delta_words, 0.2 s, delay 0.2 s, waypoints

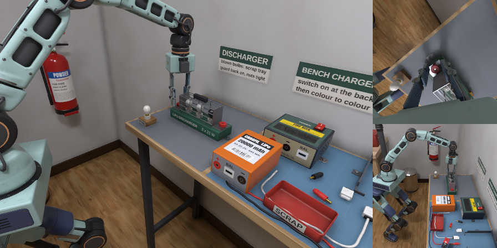R -17 356 823, 0 100 0, 93 0 38, 37. Base. Camera 417, 1 49 87, 100 -3 0

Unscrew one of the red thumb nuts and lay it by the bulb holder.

R right 0 tipaway 0 close 3 B499500500
